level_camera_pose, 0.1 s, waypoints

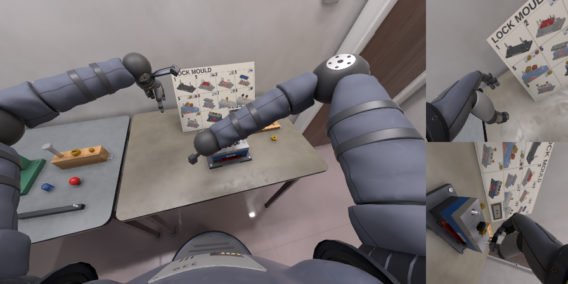R 93 436 373, 73 66 17, -24 1 97, 6, tips 17 32 124, 15 61 125, 7 45 62, -10 43 56, -22 42 51. L -222 370 520, 0 100 0, 24 0 -97, 67, tips 15 -6 124, 24 -88 125, 7 -88 125, -10 -40 66, -22 -39 60. Camera 563, 0 77 63, 100 0 0
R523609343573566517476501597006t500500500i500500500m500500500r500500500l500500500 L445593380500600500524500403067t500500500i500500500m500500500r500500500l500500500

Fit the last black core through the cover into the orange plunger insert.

R522613343575563518476500597000t503511497i501490497m500500501 L445592380
